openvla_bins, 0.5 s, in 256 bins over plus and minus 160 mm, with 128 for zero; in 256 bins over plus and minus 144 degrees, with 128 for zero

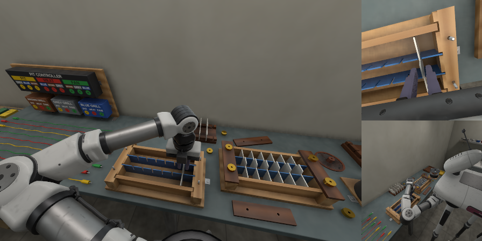R 10 171 521, 0 78 63, 99 10 -13, 18. Base. Camera 1409, 0 -78 -63

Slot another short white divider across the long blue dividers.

154 73 147 128 128 128 42 128 128 128
